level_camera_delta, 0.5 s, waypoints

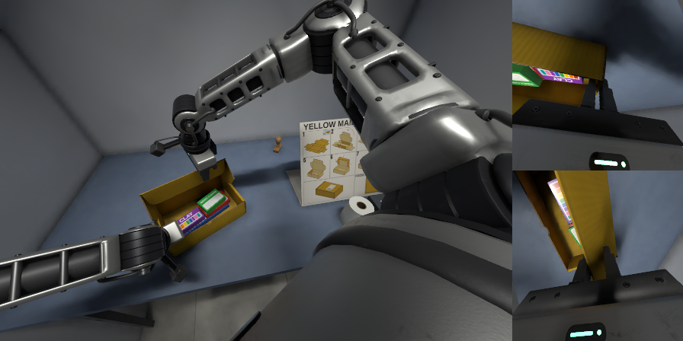R -160 367 360, -11 98 16, -58 -20 79, 22. L -258 474 204, -30 86 42, -81 0 -58, 9. Base. Head -39 45. Camera 543, 0 70 71, 100 0 0

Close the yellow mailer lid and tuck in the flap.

R496505506512500509515 L500510499498500498491 B500500500
